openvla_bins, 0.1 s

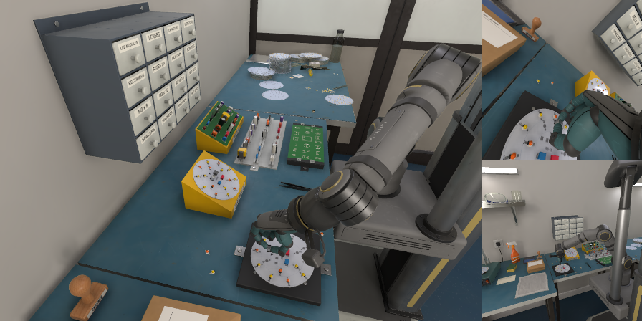R 55 176 527, -2 82 58, -82 -34 45, 1, tips 15 27 91, 16 46 92, 6 36 57. Base. Camera 488, 1 -82 -58

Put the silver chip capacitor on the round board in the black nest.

131 129 127 128 137 135 0 128 128 128 128 128 128 128 128 128 128 128 128
